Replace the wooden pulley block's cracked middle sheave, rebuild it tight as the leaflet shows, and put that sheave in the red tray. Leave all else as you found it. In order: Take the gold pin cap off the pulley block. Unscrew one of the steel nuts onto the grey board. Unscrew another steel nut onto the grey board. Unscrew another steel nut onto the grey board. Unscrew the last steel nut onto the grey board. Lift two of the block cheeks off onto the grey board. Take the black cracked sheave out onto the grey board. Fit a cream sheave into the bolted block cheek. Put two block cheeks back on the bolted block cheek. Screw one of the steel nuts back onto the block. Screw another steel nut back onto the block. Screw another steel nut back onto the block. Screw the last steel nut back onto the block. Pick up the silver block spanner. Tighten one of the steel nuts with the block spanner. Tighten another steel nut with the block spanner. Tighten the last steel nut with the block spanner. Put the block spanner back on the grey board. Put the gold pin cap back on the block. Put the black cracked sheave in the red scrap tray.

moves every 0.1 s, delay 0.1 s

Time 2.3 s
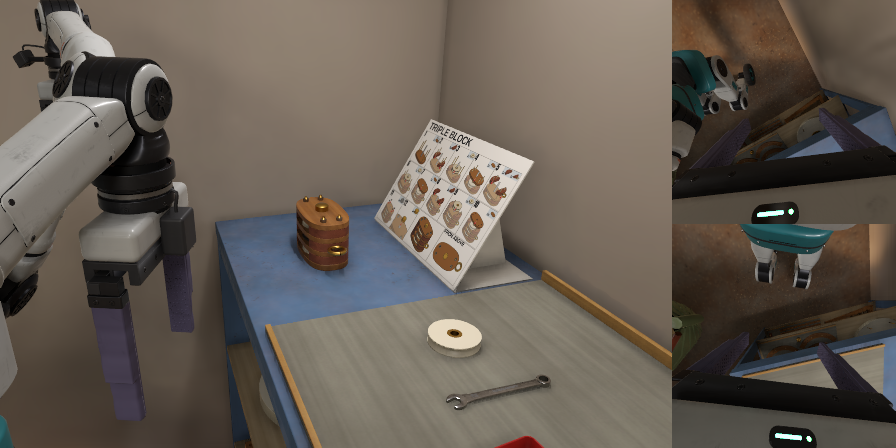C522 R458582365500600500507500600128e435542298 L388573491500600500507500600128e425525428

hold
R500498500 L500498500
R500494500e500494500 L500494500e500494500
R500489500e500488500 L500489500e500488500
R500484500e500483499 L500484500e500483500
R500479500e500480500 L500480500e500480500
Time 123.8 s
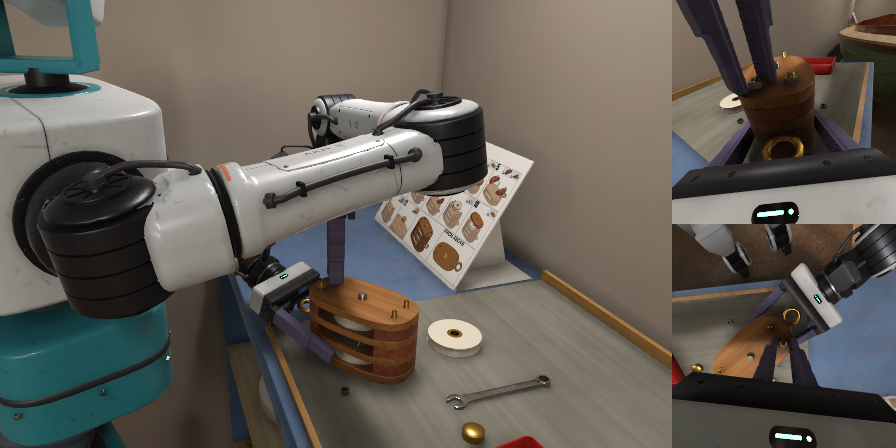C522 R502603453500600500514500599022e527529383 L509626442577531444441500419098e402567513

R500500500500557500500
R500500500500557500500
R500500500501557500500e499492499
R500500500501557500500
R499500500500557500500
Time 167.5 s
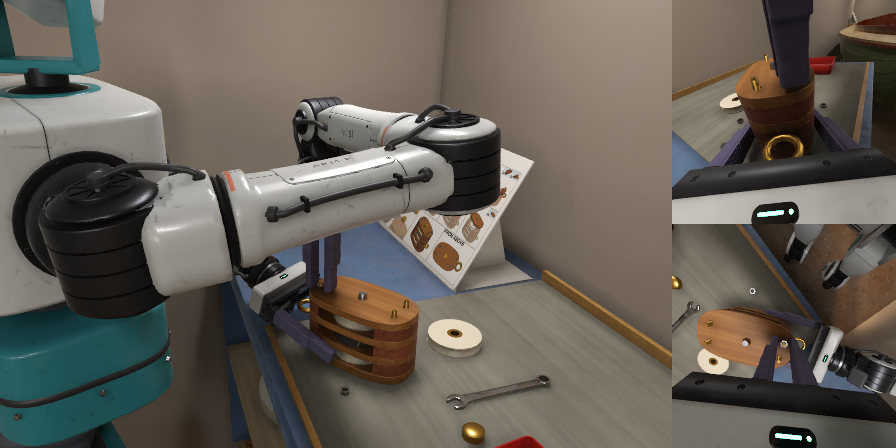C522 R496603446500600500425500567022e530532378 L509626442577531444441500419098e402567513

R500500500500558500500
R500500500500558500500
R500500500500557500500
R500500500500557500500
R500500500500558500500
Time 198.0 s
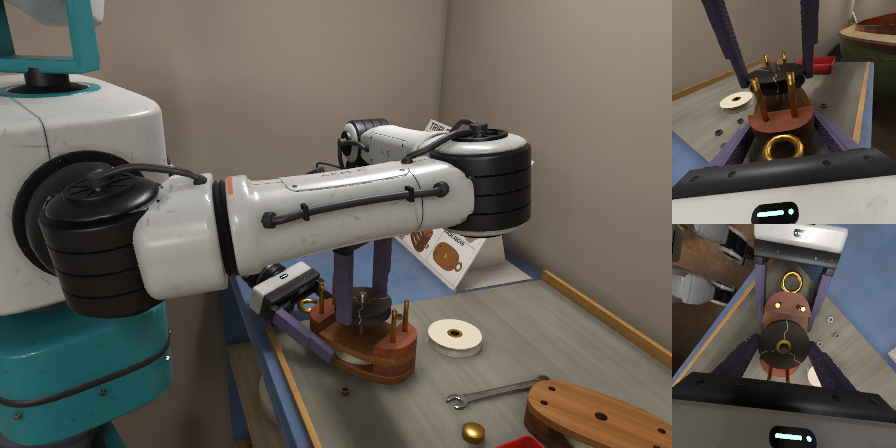C522 R512604439500600500559500581089e534531367 L509626442577531444441500419098e402567513

R505477480e502485480
R510486461
R514493449
R515498444
R514504443
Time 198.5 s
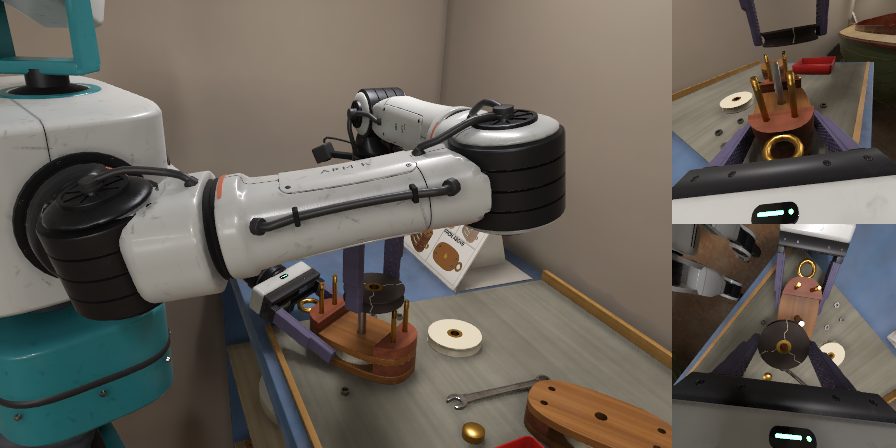C522 R517597422500600501559499581089e536528345 L509626442577531444441500420098e402567513

R514510445
R511527456
R508544470
R504553485e498519489
R501553495e501516501
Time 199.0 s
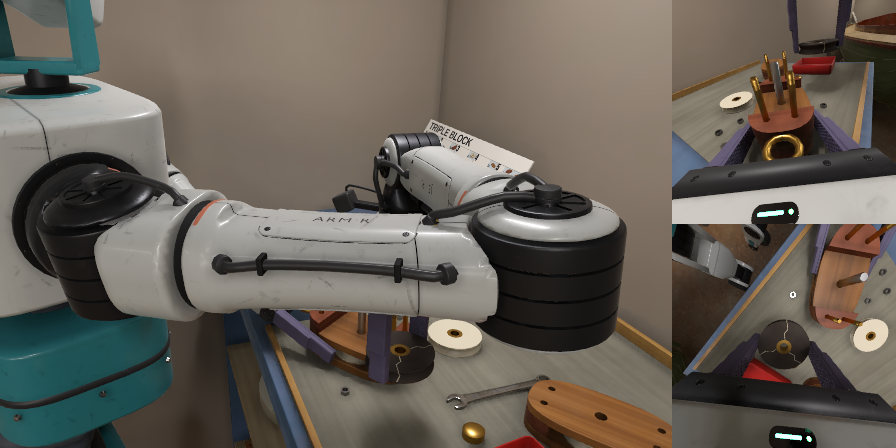C522 R523611399500600500559500581089e533537325 L509626442577531444441500419098e402567513

R500544499
R500532500
R500520500
R500512500
hold
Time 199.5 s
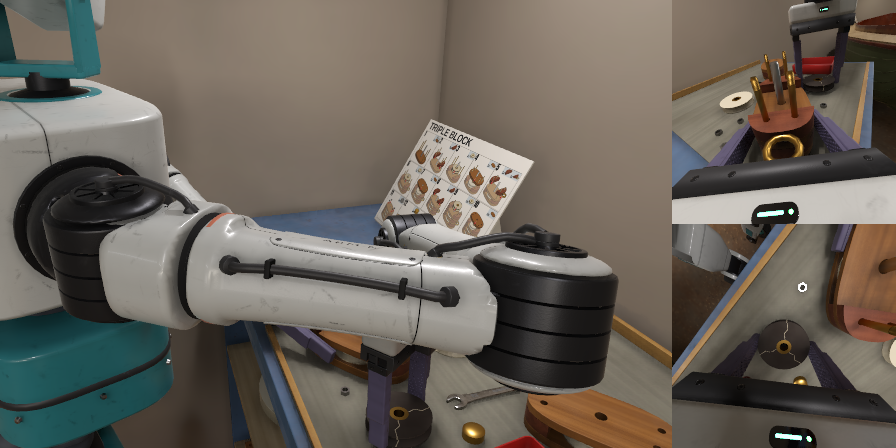C522 R523630398500600500559500581089e534543327 L509626442577531444441500419098e402568513

R500501500
hold
hold
R500500500500500500521
hold
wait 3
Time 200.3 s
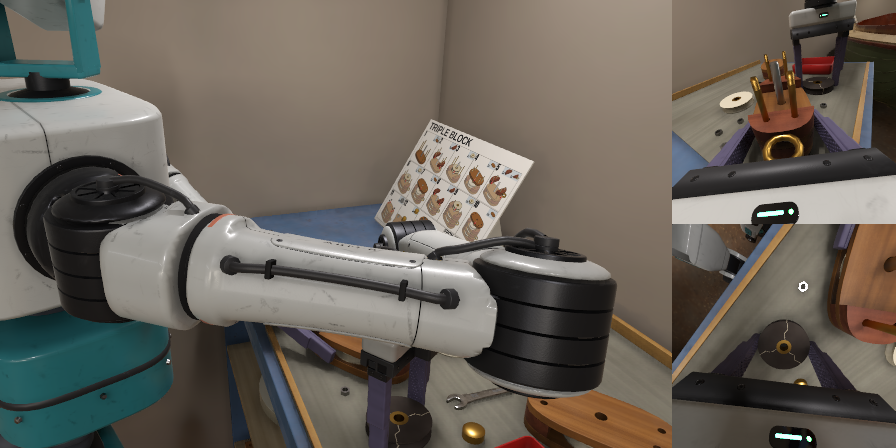C522 R524631398500600500559500581102e534543327 L509626442577531444441500419098e402568513

hold
R500494501
R500483501500499500500
R502469503
R504456506500498500500
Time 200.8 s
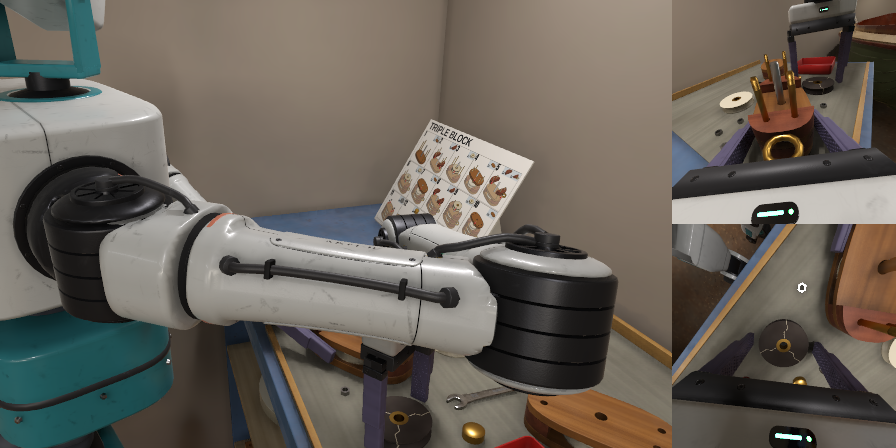C522 R524626399500600500559500581110e534541326 L509626442577531444441500419098e402568513

R508452513499495499500e502479509
R514457522498492498500e505480522
R520469531498490497500e506484533
R525485539497488495500e506490543
R529495544497486493500e504494548
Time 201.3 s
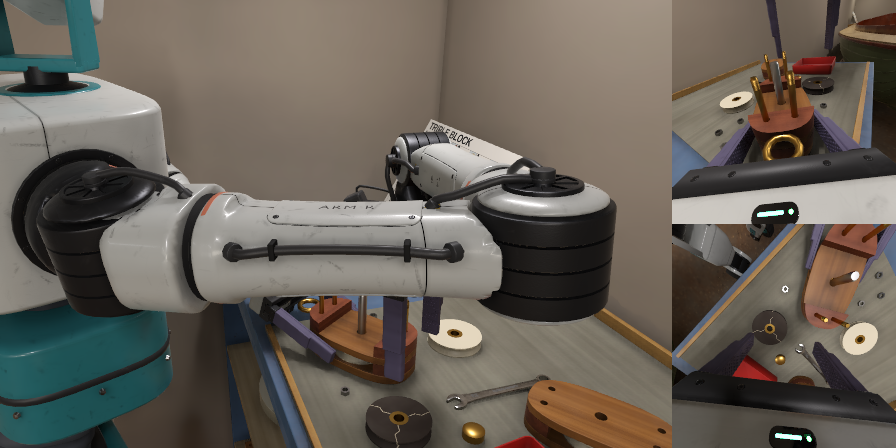C522 R531605410504600498547500588110e536532340 L509626442577531444441500419098e402567513

R530498546497486492500e501496548
R530499545497486492500e497496549
R530501546498486492500
R530504545499487492500
R528509543500487492500
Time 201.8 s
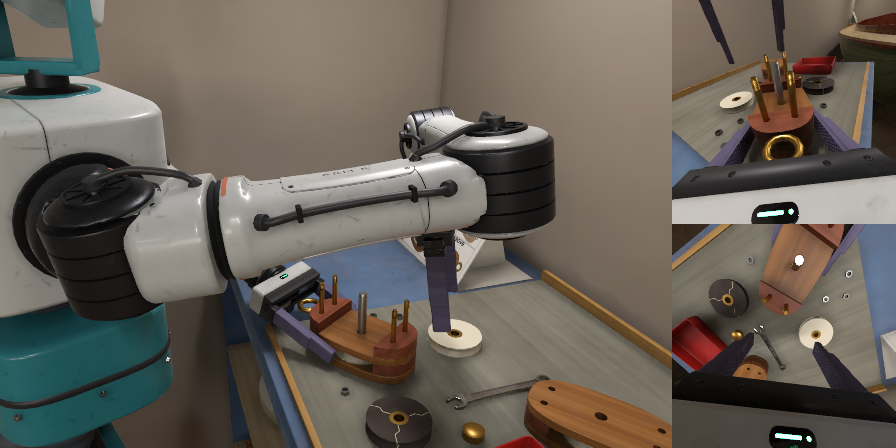C522 R548604438519598495520501598110e534531366 L509626442577531444441500419098e402567513

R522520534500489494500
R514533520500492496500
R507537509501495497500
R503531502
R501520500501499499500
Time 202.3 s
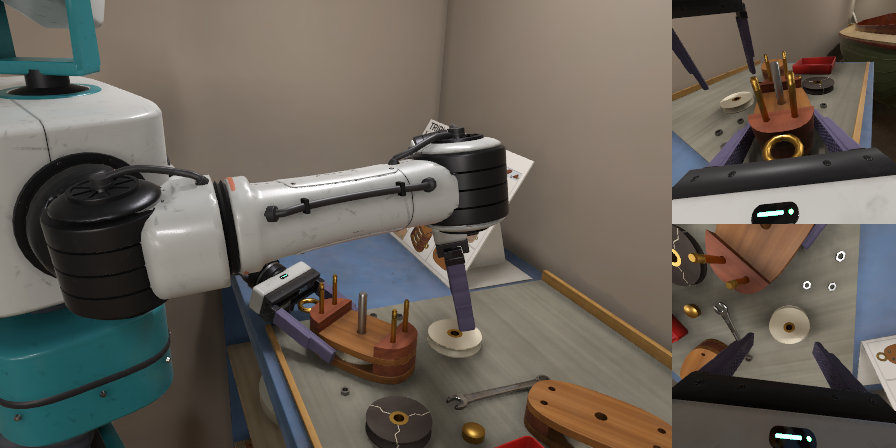C522 R555619448526597497507501600110e531539376 L509626442577531444441500419098e402567513

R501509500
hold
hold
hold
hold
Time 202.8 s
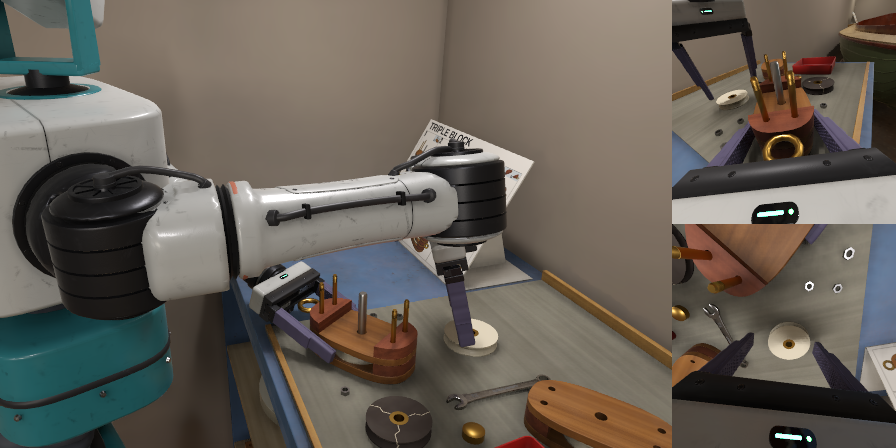C522 R555621448526597498507500600110e531540376 L509626442577531444441500419098e402567513

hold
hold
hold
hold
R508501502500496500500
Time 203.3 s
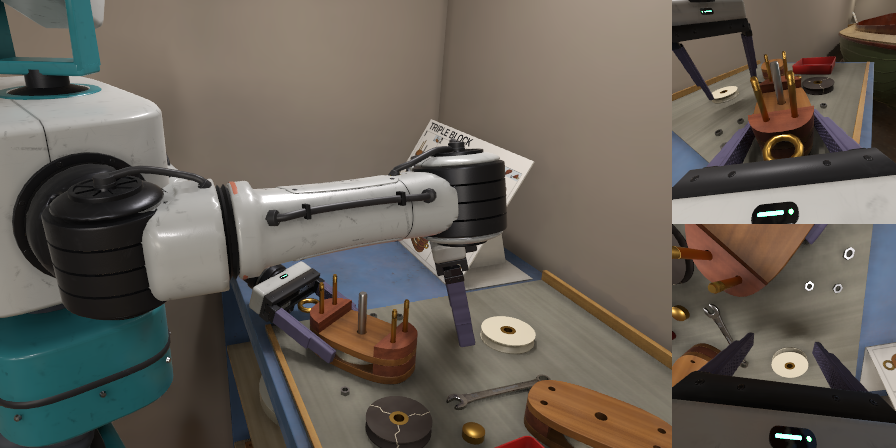C522 R555621448526597498507500600110e531540376 L509626442577531444441500419098e402567513

R518501504500491500500
R527502506500486500500
R534502508500483500500
R536502509500482500500
R535502509501483500500
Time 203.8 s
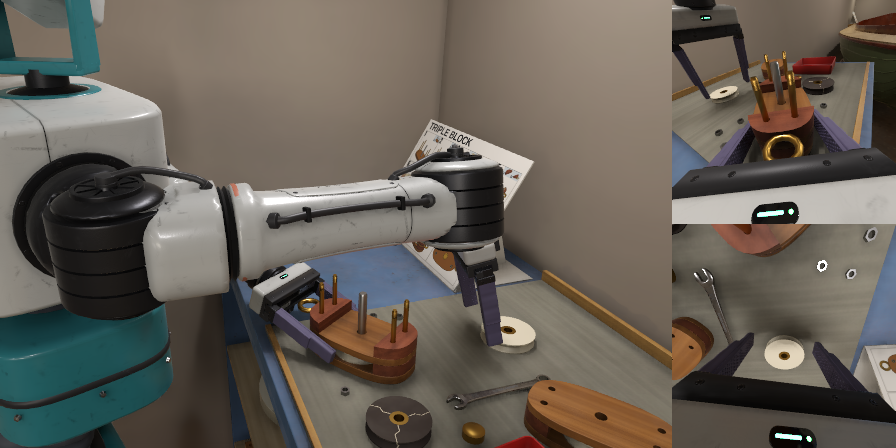C522 R568622451525597504484500599110e531543378 L509626442577531444441500419098e402567513

R527501507501486499500
R519500505500490499500
R509500503
hold
R501500500
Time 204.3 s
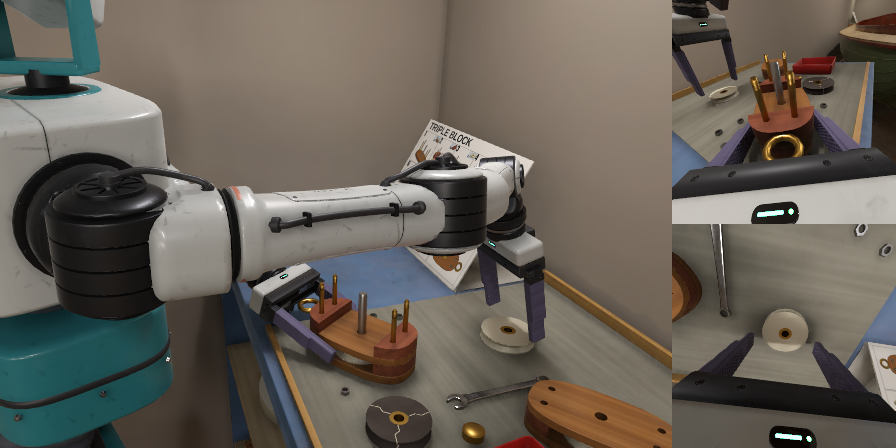C522 R579622454524597509466500594110e529545382 L509626442577531444441500419098e402567513

hold
R500502500
R501511501
R501519501500499500500
R501519500
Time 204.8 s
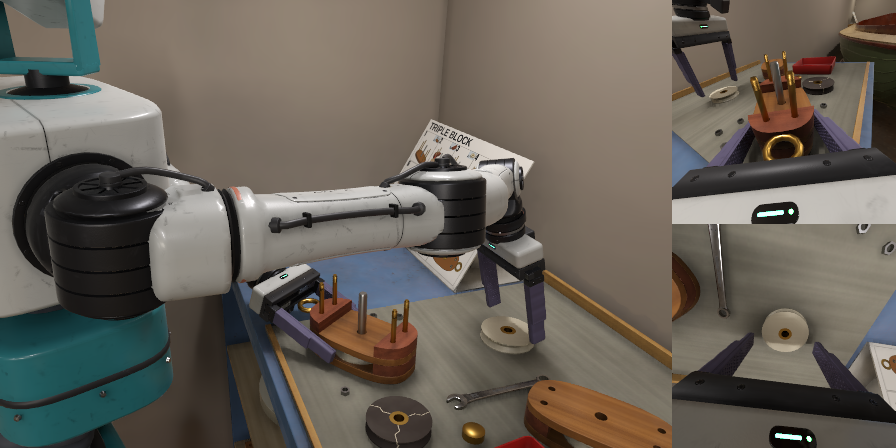C522 R579626454524597509466500594110e528547383 L509626442577531444441500419098e402567513

R501513500
R500506500
hold
hold
R500500500500500500460
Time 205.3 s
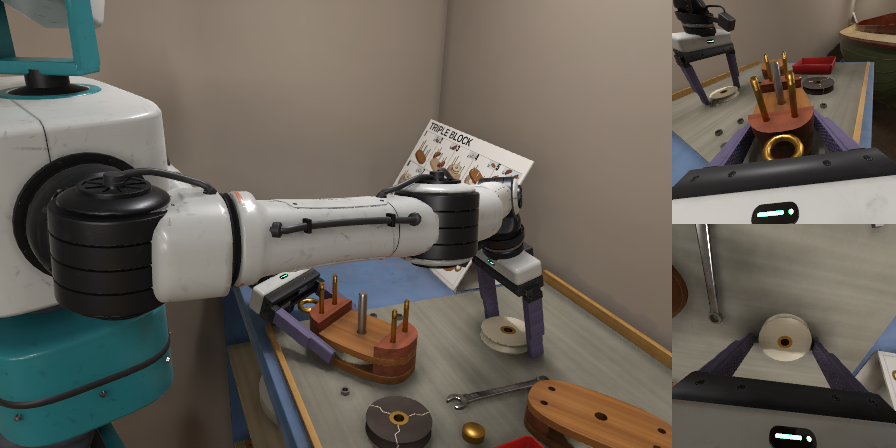C522 R579630454524597509466500594110e528549383 L509626442577531444441500419098e402567513

R500500500500500500460
R500500500500500500460
hold
R500500501500500500460
R500500501500500500490
R500498500500500500490
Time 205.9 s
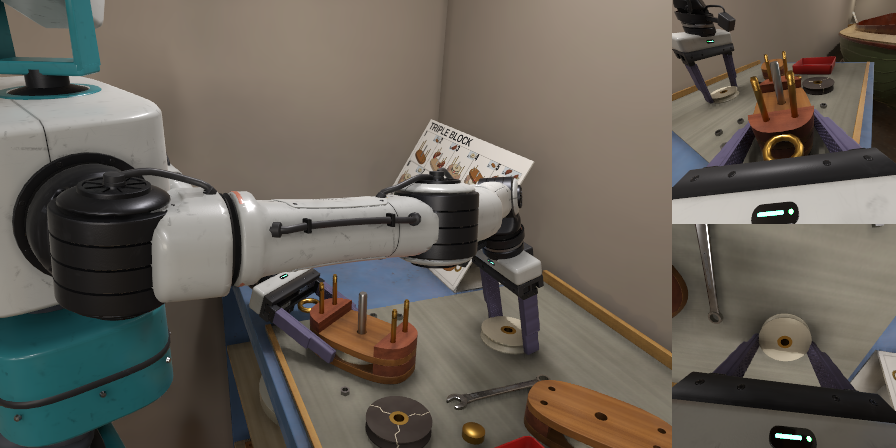C522 R579630454524597509466500594087e527549383 L509626442577531444441500419098e402567513

R499489500500500500490
R498477499500502500500
R489468497500506500500
R479464495500510500500
R471463493500514500500
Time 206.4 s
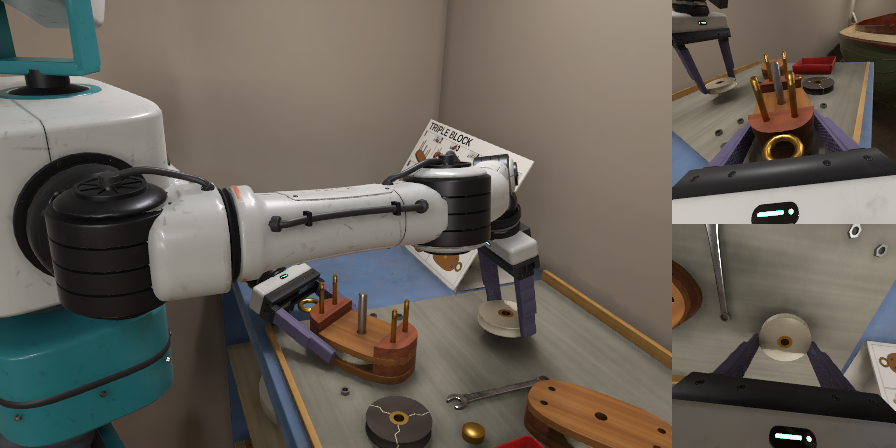C522 R574618453526596507474500596087e530541378 L509626442577531444441500419098e402567513

R468462492500516501500
R466462491500517501500
R465464491500518501500
R462470490499519501500
R459476490499520501500e497482500
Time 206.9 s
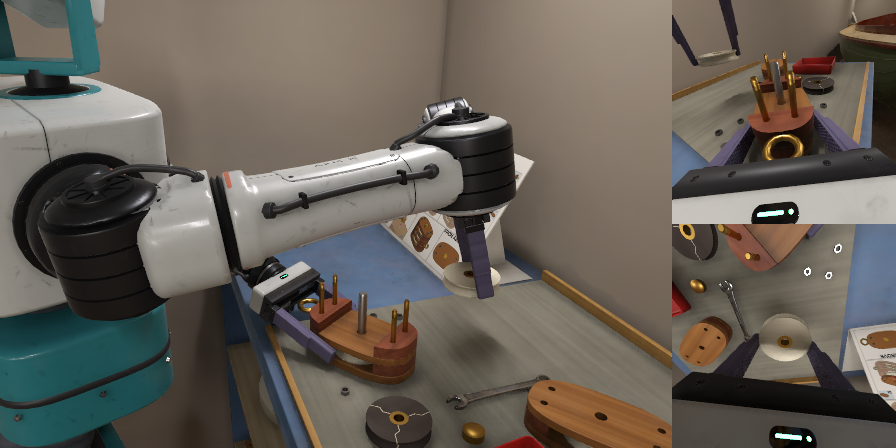C522 R556599448526596499506499600087e531529374 L509626442577531444441500419098e402567513

R456485490499521501500e496484502
R454493489500522501500
R453498488500523500500
R453500489499523500500
R453502490499520501500
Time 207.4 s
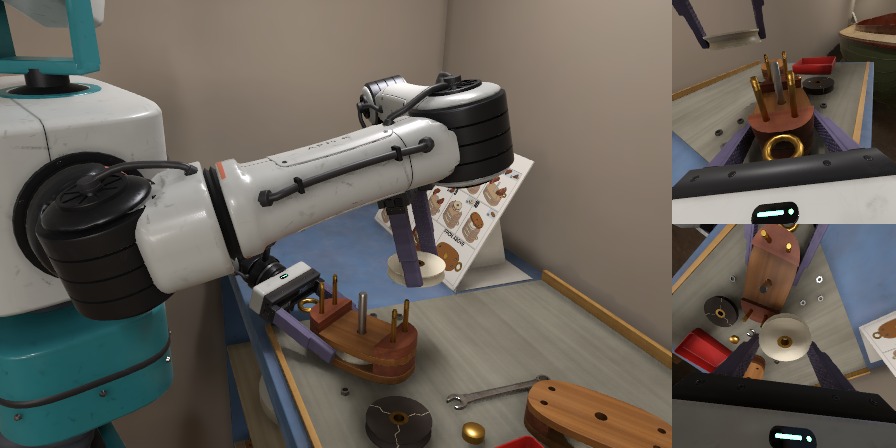C522 R531595441524596488546499589087e529524376 L509626442577531444441500419098e402567513

R456504490500516501500
R466506492500510501500
R477507495
R488505498
hold
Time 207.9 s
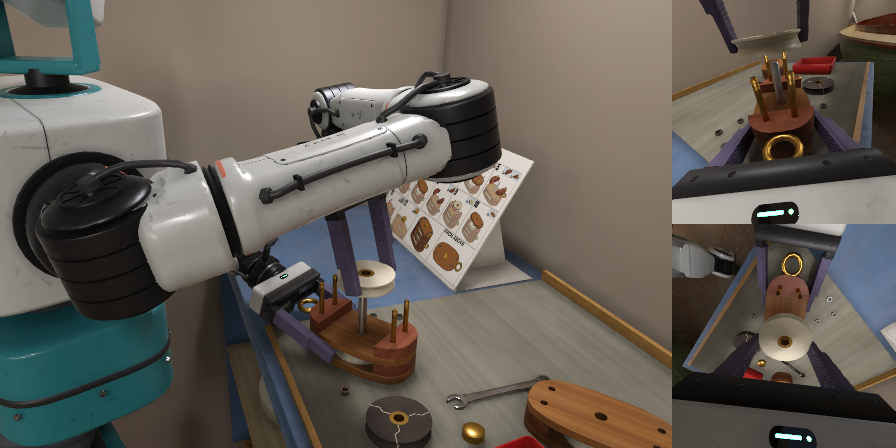C522 R515597438521597484559500580087e528524379 L509626442577531444441500419098e402567513

hold
hold
R500503499
R500507499
R501508499
R500508500
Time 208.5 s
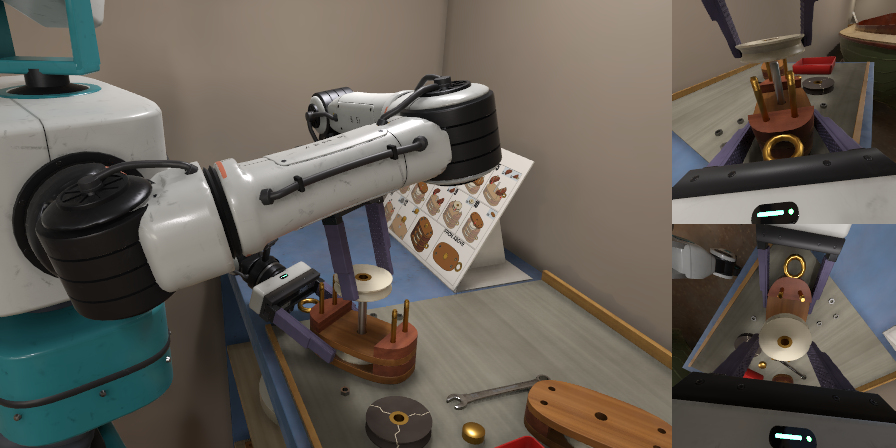C522 R515599437521597484559500580087e529526379 L509626442577531444441500419098e402567513

R500508500
R500507500
R500504500
hold
hold
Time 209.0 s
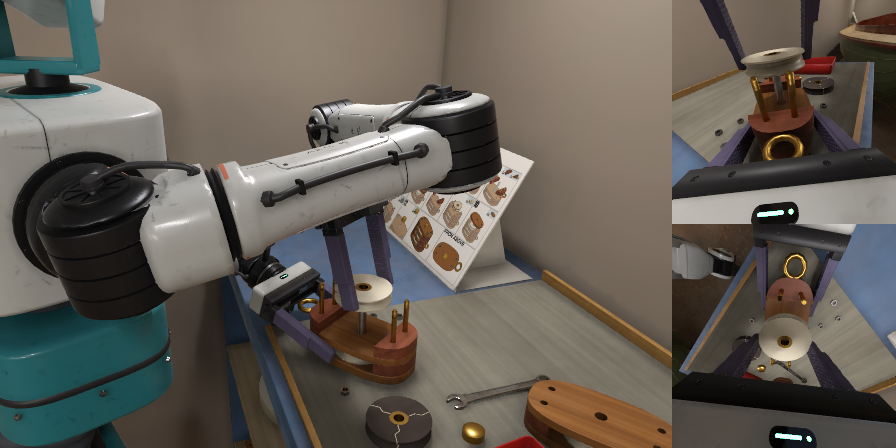C522 R515603437521597484559500580087e529527379 L509626442577531444441500419098e402567513

R500508500
R500517500
R500521500
R500521501
R500521501
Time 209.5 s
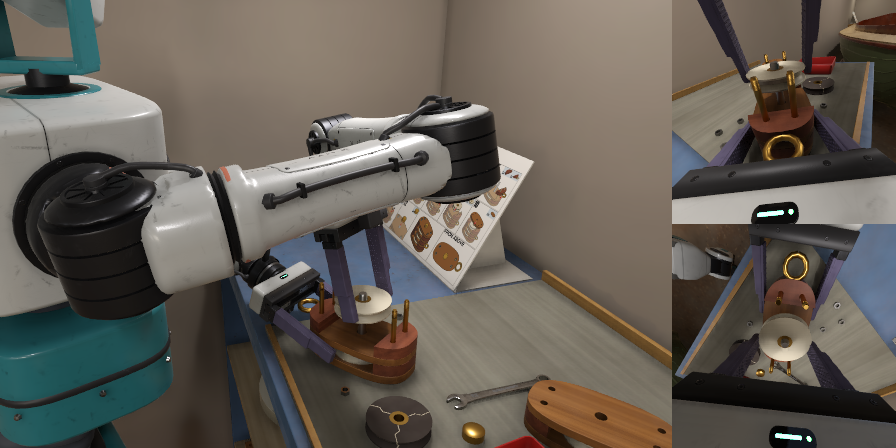C522 R515610437521597484559500580087e529532380 L509626442577531444441500419098e402567513

R500520500
R500515500
R500510500
hold
R500501500
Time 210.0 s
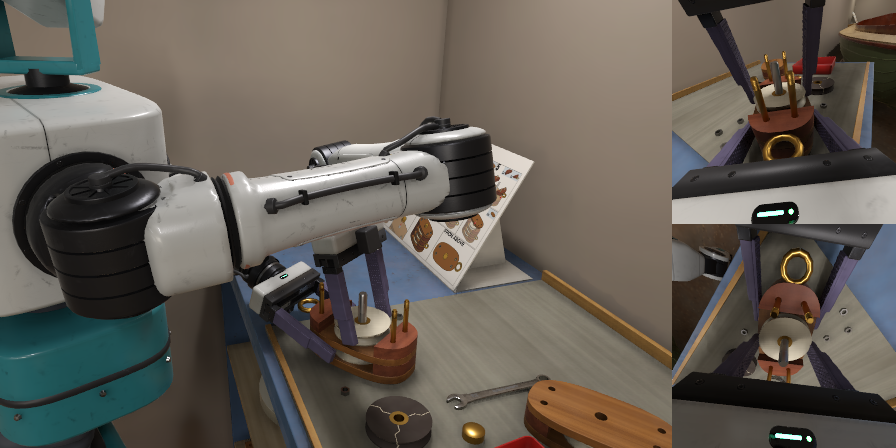C522 R515619437521597484559500580087e529536381 L509626442577531444441500419098e402567513

hold
hold
R500501500500500500522
hold
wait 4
R500492500
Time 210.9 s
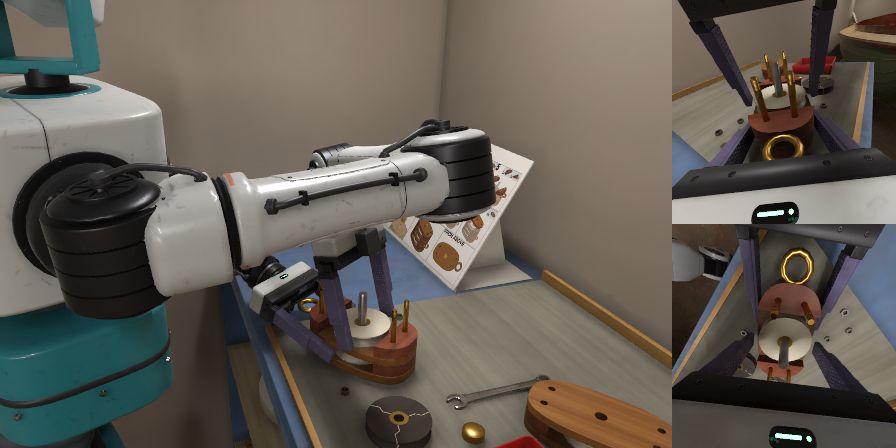C522 R515619437521597484559500580109e529536381 L509626442577531444441500419098e402567513

R500479500
R501464500
R501450499e499472493
R514454491501500501500e503475482
R534475479502500503500e511489463
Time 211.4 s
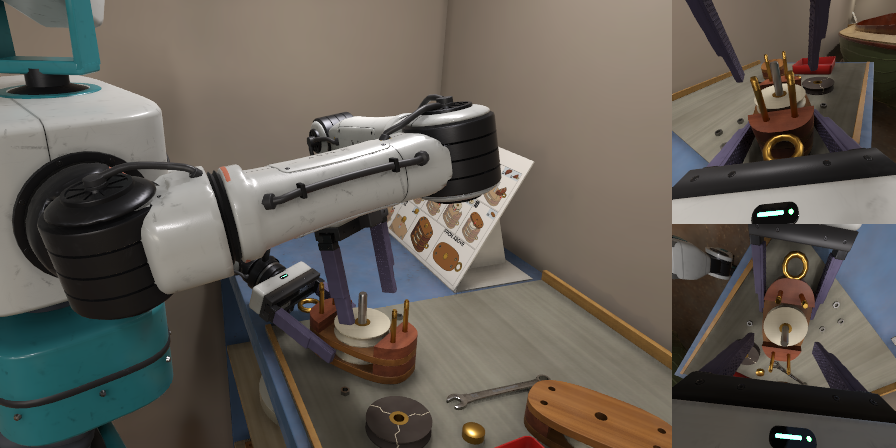C522 R517599436521597486559499581109e530525376 L509626442577531444441500419098e402567513

R549493470502500504500
R553499467502500504500
R553500467502500503500
R553501468502500503500
R553501468503500503500
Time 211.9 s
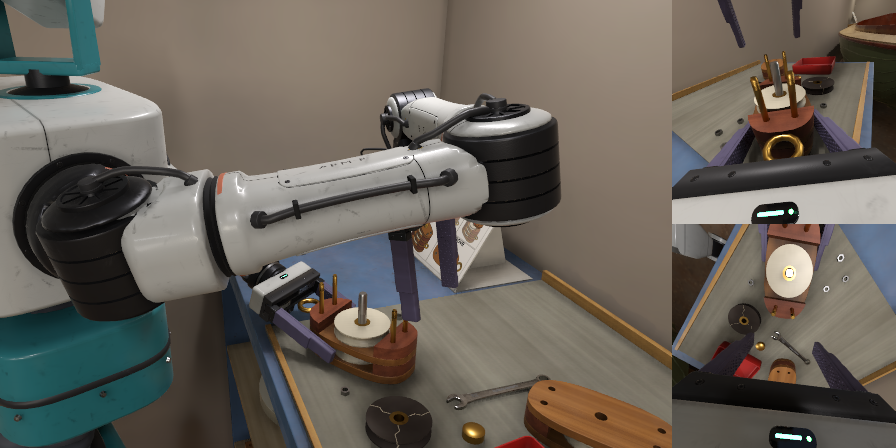C522 R546597419513599490559500581109e536528351 L509626442577531444441500419098e402567513

R553501468503500503500
R553500467502500503500
R552500468502500503500e499502483
R552502468502500503500
R552505468503500503500
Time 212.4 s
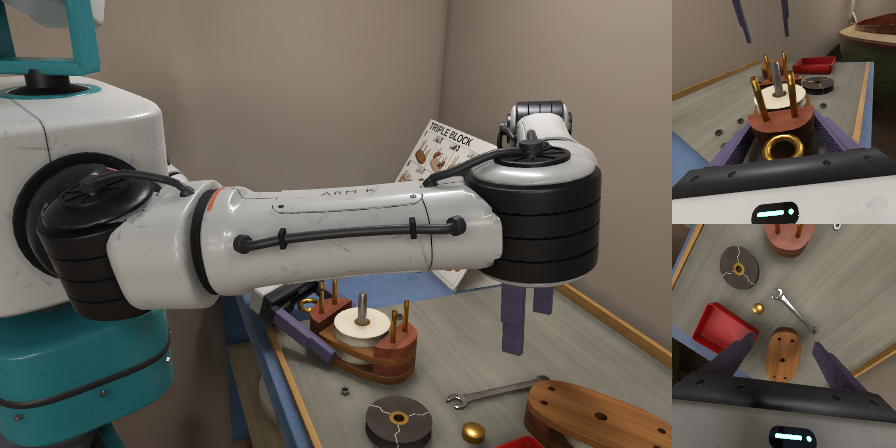C522 R572598403507600495559500581109e536531338 L509626442577531444441500419098e402567513

R543519474503500503500
R529539483502500502500
R515545492501500502500
R505538498501500501500
R501523501501500500500
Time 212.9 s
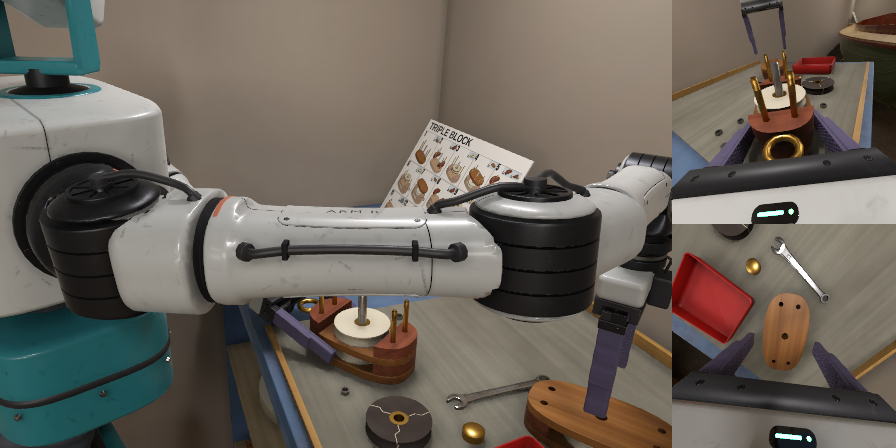C522 R589613393500600499559501581109e536540340 L509626442577531444441500419098e402567513

R500510500
R500502501
hold
hold
R500500500500500500511
hold
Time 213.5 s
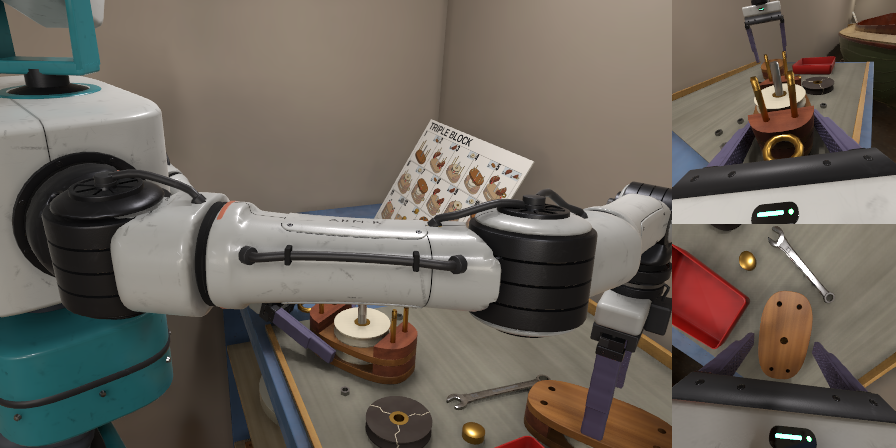C522 R589617393500600500559500581109e536541340 L509626442577531444441500419098e402567513

hold
hold
R500505500
R500515501
R500524501
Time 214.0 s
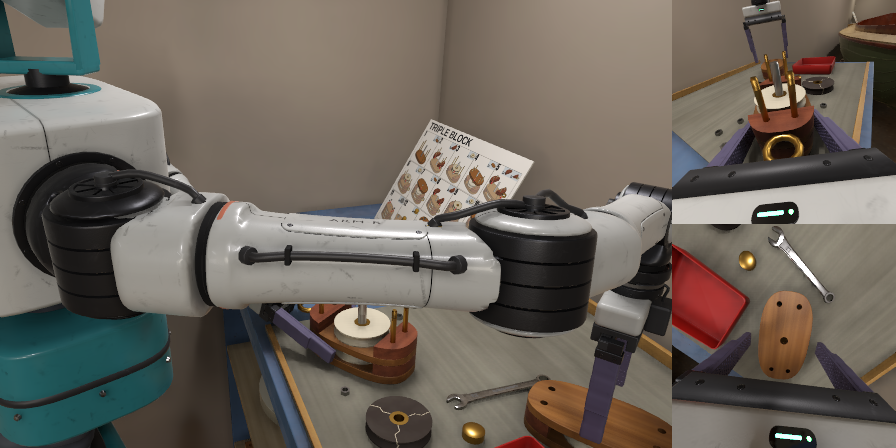C522 R589619393500600500559500581120e536542340 L509626442577531444441500419098e402567513

R500528501
R499524501
R500516500
R501508500
R500503500
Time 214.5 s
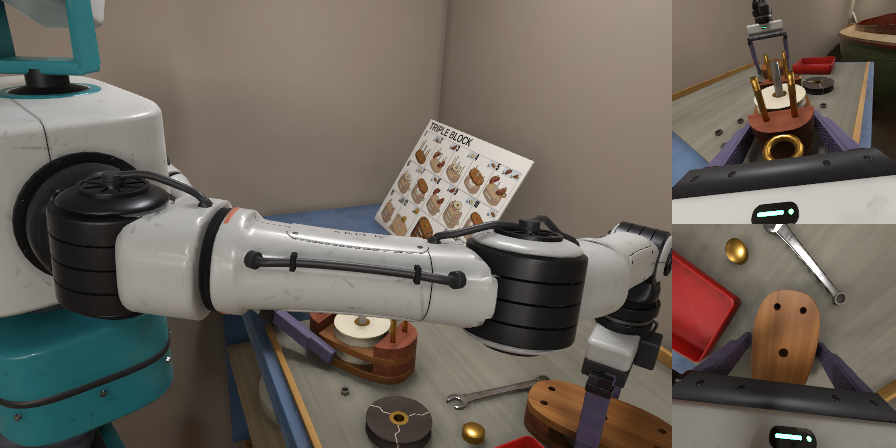C522 R589631393500600500559500581120e536547342 L509626442577531444441500419098e402567513

hold
hold
hold
R500500500500500500460
R500500500500500500460
R500500500500500500460
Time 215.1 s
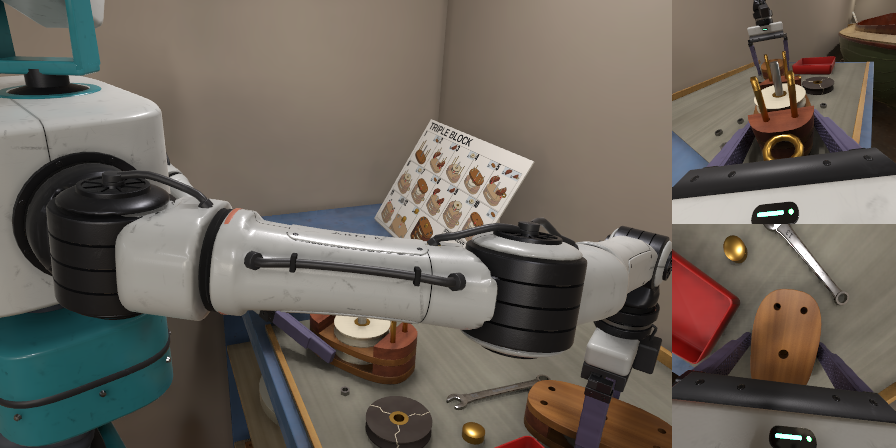C522 R588631393500600500559500581110e536547342 L509626442577531444441500419098e402567513

R500500500500500500460
R500500500500500500490
R500500500500500500490
R500497500500500500490
R500493500
R501483500
R501473501
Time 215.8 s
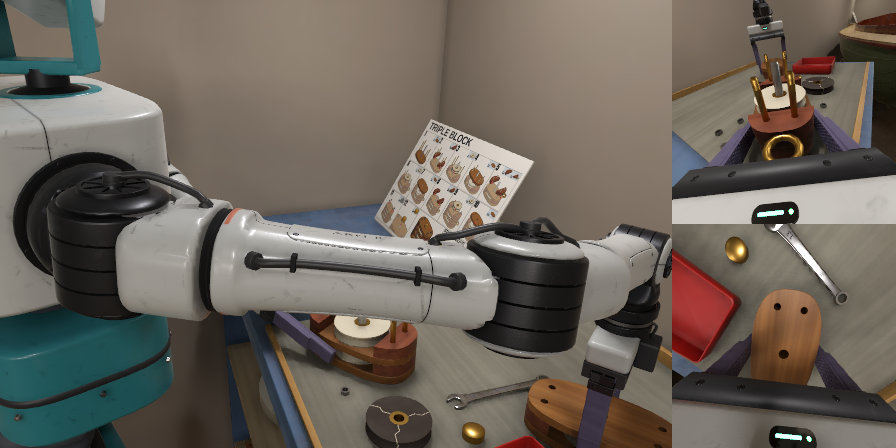C522 R588628393500600499559500581099e536545341 L509626442577531444441500419098e402567513

R500463501
R499455501e499478496
R497452502
R492453505
R483460511
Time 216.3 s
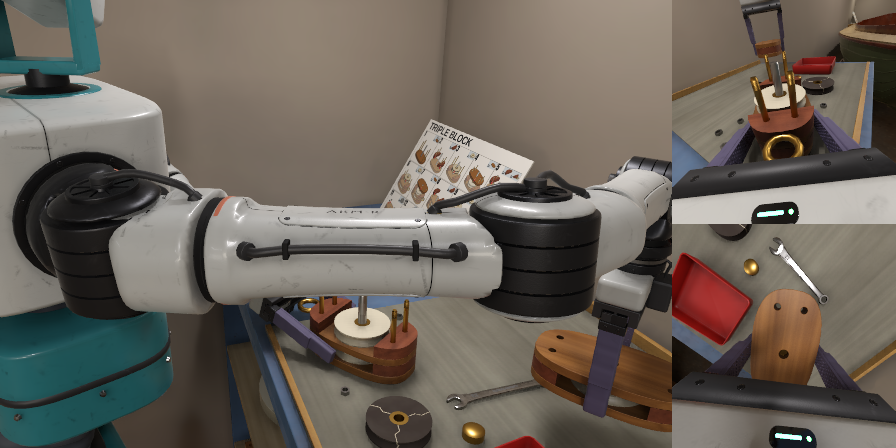C522 R587605394500600500559500581099e536535339 L509626442577531444441500419098e402567513

R472470518
R464483522
R460493524
R459497526
R458498526
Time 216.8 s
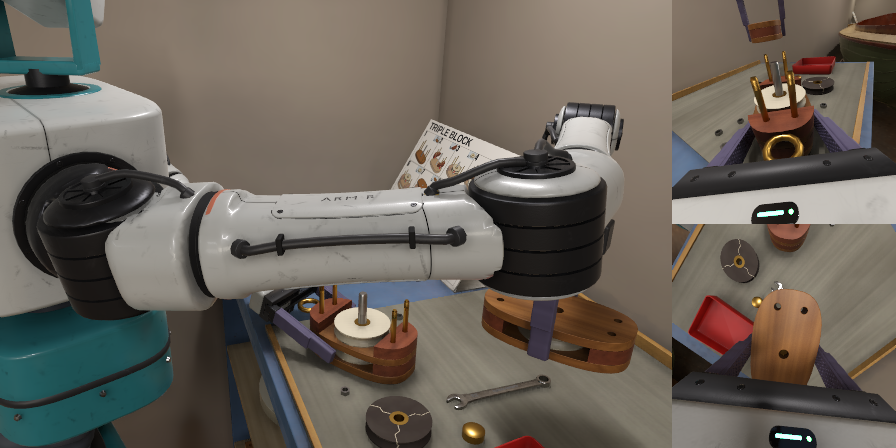C522 R566597407501600499559500581099e536531338 L509626442577531444441500419098e402567513

R458499526e500494508
R459499526
R459499526
R459499525
R459499525
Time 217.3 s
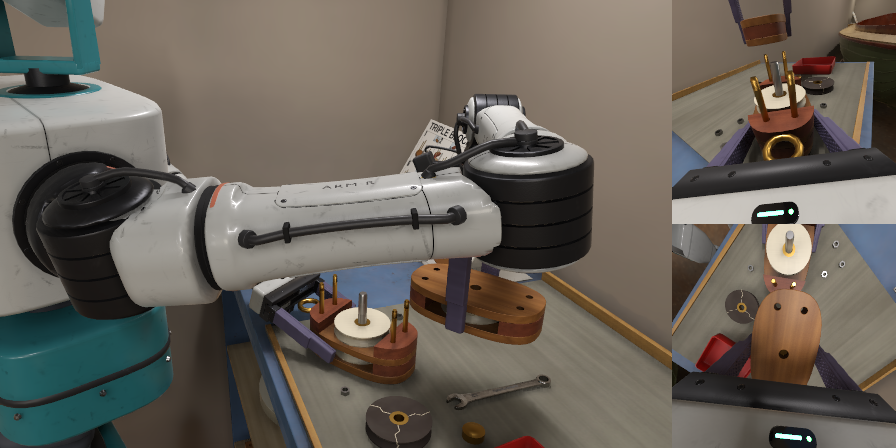C522 R545597420501600499559500581099e536529345 L509626442577531444441500419098e402567513

R459498526
R459499526
R459499525
R459499524e496495527
R461498524e495494526
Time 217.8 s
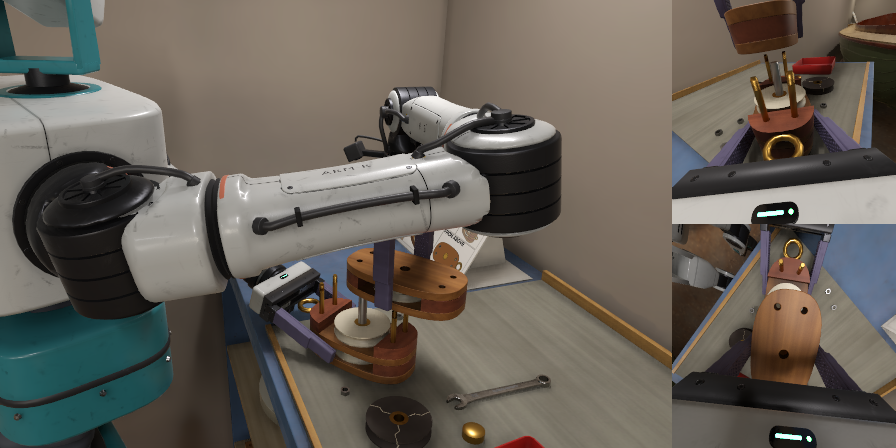C522 R522597433501600499559500581099e535528360 L509626442577531444441500419098e402567513

R469500520e495496522
R480504513
R490505506
hold
hold
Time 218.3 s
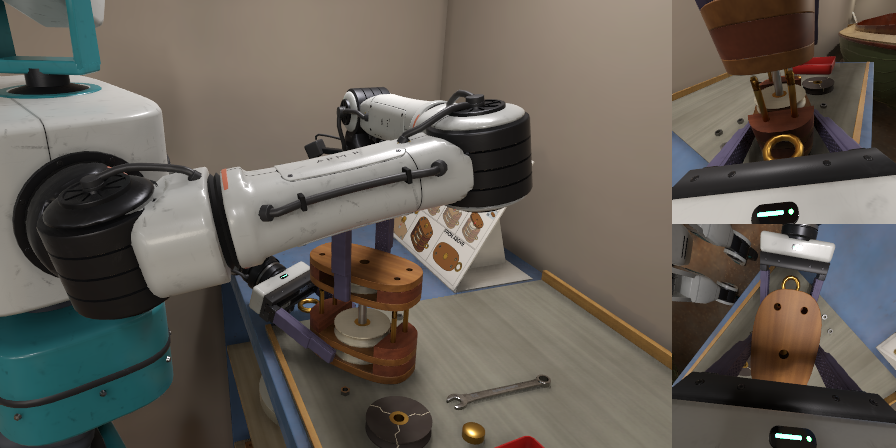C522 R512599440500600500559500581099e533528368 L509626442577531444441500419098e402567513

hold
R500499500
R500501500
R500504500500501500500
R499505500
R499506500
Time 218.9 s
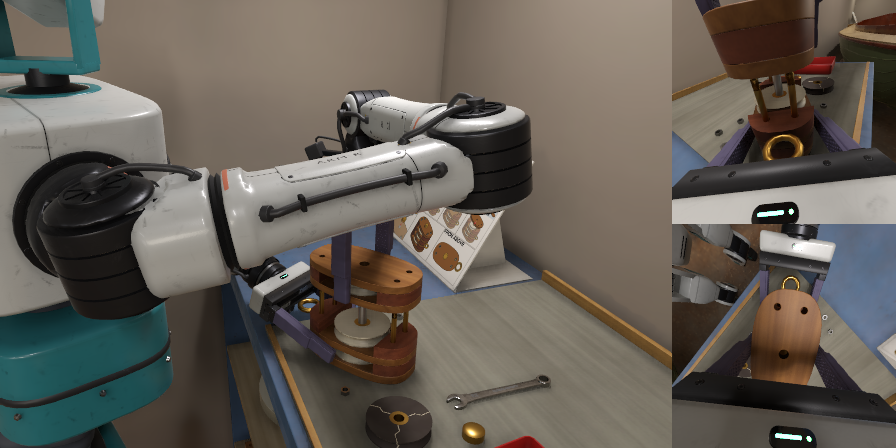C522 R512601440500600500560500580099e533528368 L509626442577531444441500419098e402567513

R500506500
R500506500
R500504500
hold
hold
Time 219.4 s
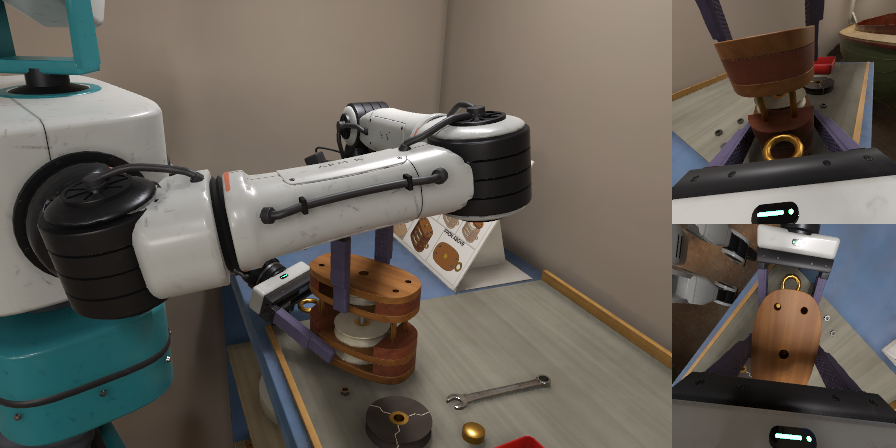C522 R512604440500600500560500580099e533530368 L509626442577531444441500420098e402567513

hold
R500507500
R500516500
R500520500
R500518500
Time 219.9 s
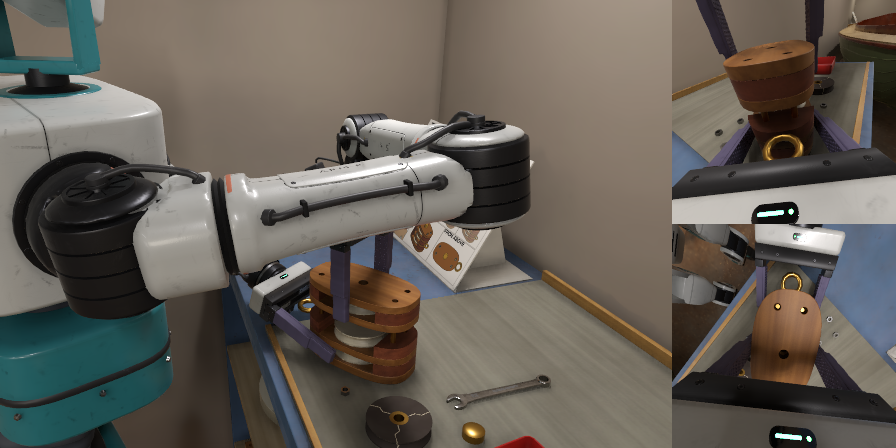C522 R512611440500600500560500580099e533533368 L509626442577531444441500419098e402567513

R500514499
R500508500
R500503500
R500500500
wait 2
R500501500500500500514
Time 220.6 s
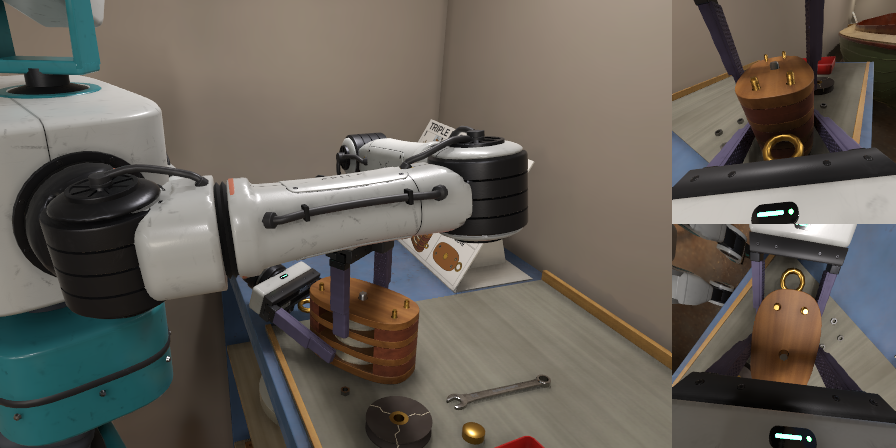C522 R512615440500600500560500580099e534535369 L509626442577531444441500419098e402567513

R500501500500500500511
hold
hold
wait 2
R500494500
R500483500
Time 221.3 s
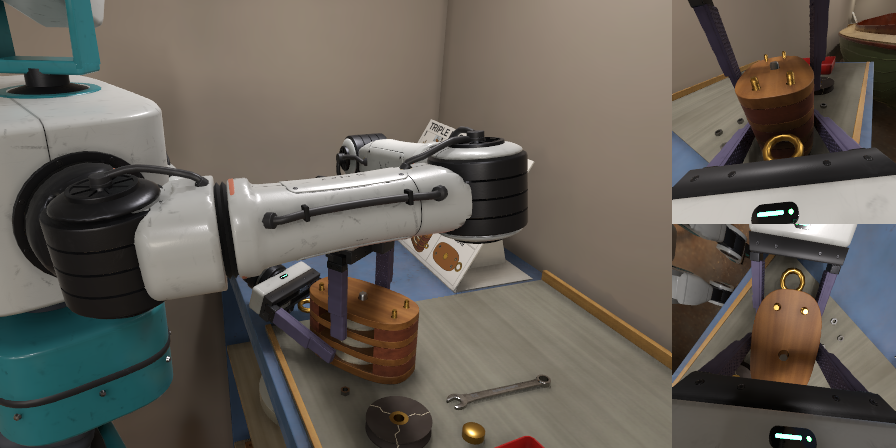C522 R512614440500600500560500580110e534535369 L509626442577531444441500420098e402567513

R501470503500502500500
R502459507500505500500
R505464520500508500500
R510481539500512500500e487489532
R512495550500515500500
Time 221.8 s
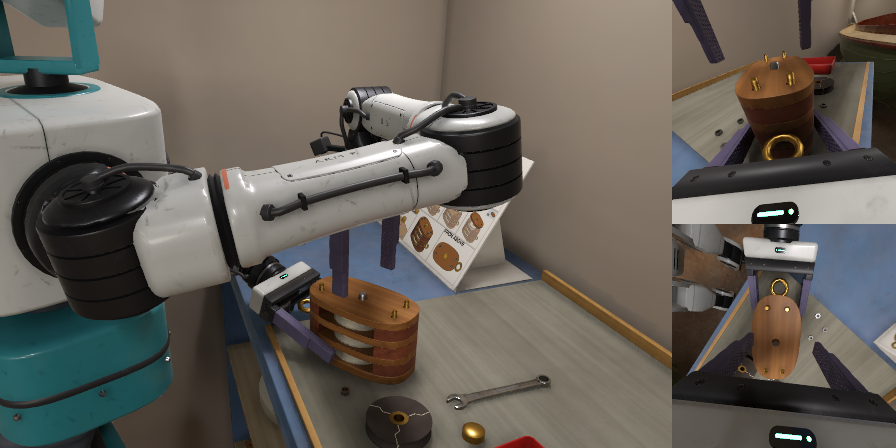C522 R515598449500600500569500572110e530528376 L509626442577531444441500419098e402567513

R513501552500515500500
R511507542500512500500
R508511528501508499500
R505511515501505499500
hold
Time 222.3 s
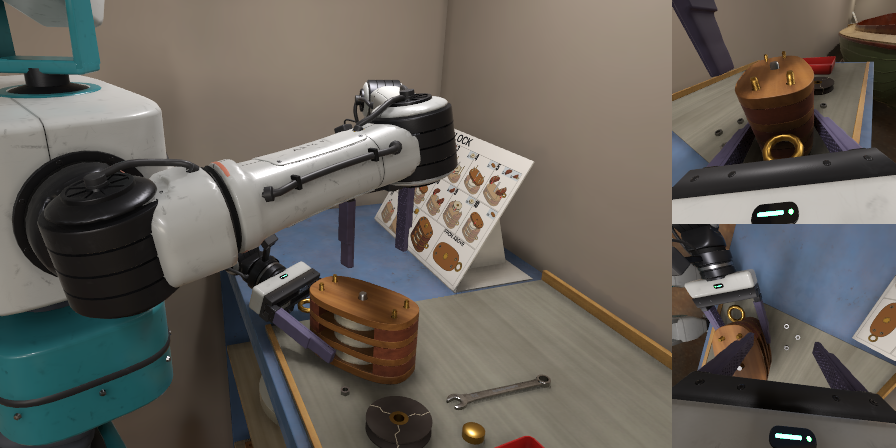C522 R519601468499600499582501557110e521531393 L509626442577531444441500420098e402567513

hold
R500501500501500499500
hold
hold
R500500500500500500460
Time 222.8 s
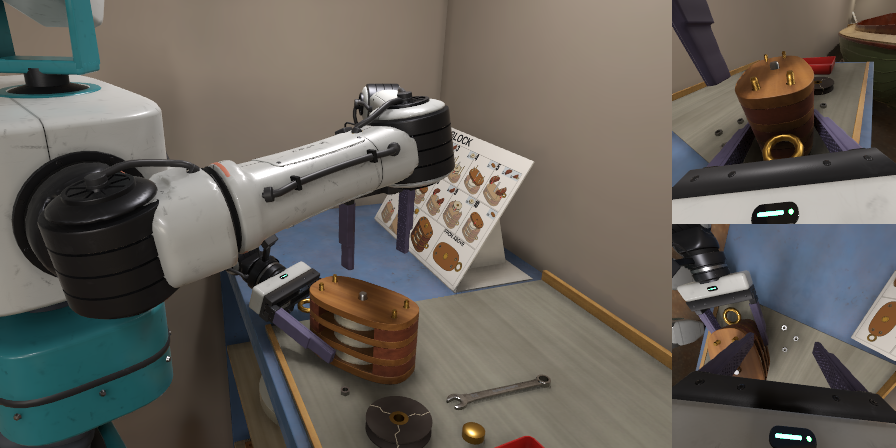C522 R519601468500600500582500557110e521531393 L509626442577531444441500420098e402567513

R500500500500500500460
R500500500500500500460
hold
R500500500500500500460
R500500500500500500460
R500500500500500500460
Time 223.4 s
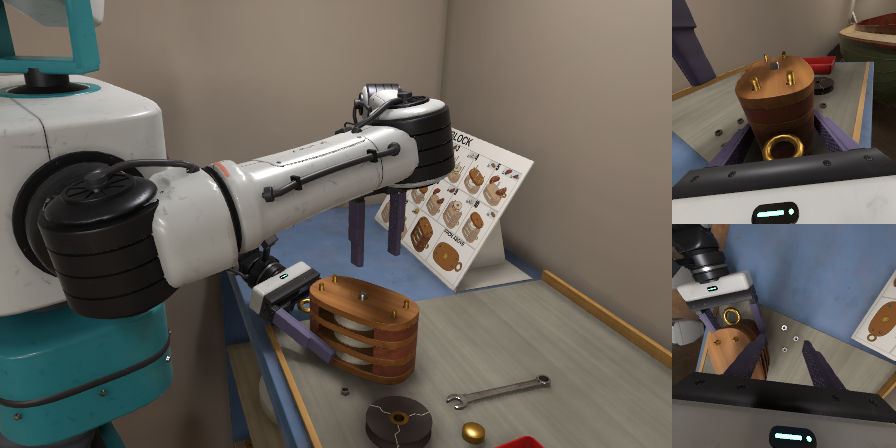C522 R519601468500600500582500557058e521531393 L509626442577531444441500420098e402567513

R500500500500500500466
hold
hold
R500506501
R500517501
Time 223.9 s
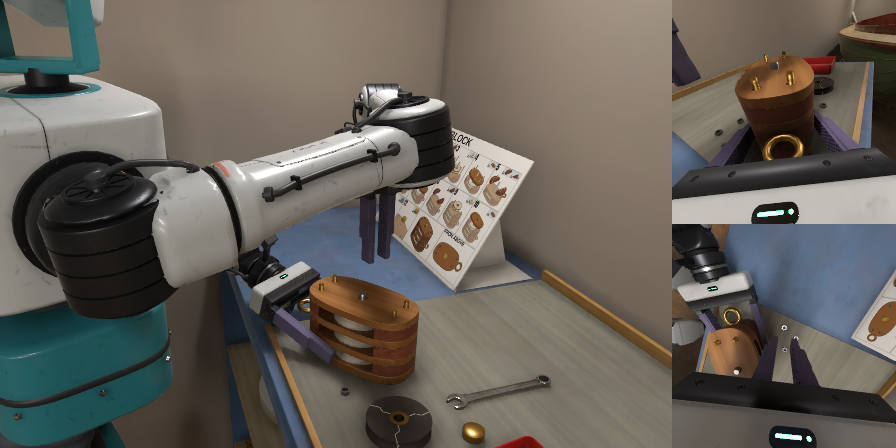C522 R519602468500600500582500557024e521531393 L509626442577531444441500420098e402567513

R500527501
R500531500
R500533500
R500534501500501500500
R500533501
